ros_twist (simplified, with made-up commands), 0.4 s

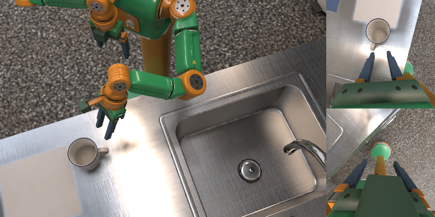R 227 28 1082, 0 0 -100, 0 -100 0, 80. L 451 111 1026, 39 -15 -91, -46 -89 -5, 36. Camera 626 392 1925, -32 -16 -93, -44 90 0

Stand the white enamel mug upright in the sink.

right_twist: {linear: {x: 0.000, y: -0.002, z: 0.000}, angular: {x: 0.00, y: 0.00, z: 0.00}}
right_gripper: {position: 0.080}
left_twist: {linear: {x: 0.070, y: -0.151, z: 0.024}, angular: {x: 0.02, y: -0.17, z: -0.43}}
left_gripper: {position: 0.036}
